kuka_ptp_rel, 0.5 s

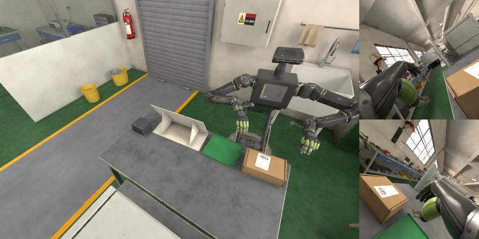R joints 46 55 -39 130 32 -56 45, 515 -154 991, 54 23 -81, 75 30 59, 26, tips 15 26 125, 21 67 126, 4 67 125, -12 68 121, -27 70 109. L joints 100 61 -119 128 -17 -63 111, 546 201 970, 76 -9 -64, -64 6 -77, 67, tips 15 -6 125, 23 -88 125, 6 -88 125, -10 -40 66, -21 -39 59. Torso joints 338. Base. Camera 1361 -246 1825, -67 -29 -69, -37 93 -3

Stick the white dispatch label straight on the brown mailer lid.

R: PTP_REL {A1 -0.75, A2 1.34, A3 0.82, A4 0.99, A5 -0.54, A6 -0.29, A7 0.96}
R: GRIP(26.9)
L: GRIP(66.7)
